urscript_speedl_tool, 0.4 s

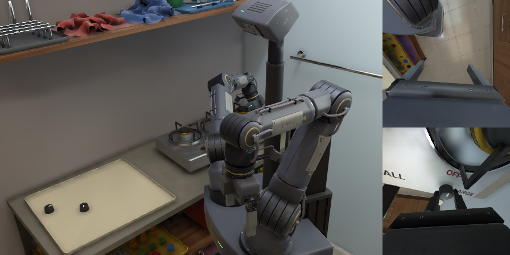R 318 875 1844, 39 90 -20, 45 0 89, 34. L 85 613 772, 0 100 0, 30 0 -95, 110. Base. Camera 1781, -2 44 90, 100 5 0

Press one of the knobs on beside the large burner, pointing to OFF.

speedl(in_tool([0.008, -0.002, 0.017, 0.00, 0.00, 0.00]), a=5) # right
rq_move(198) # right
speedl(in_tool([0.000, 0.000, 0.000, 0.00, 0.00, 0.00]), a=5) # left
rq_move(0) # left
set_base([0.000, 0.000, 0.000])
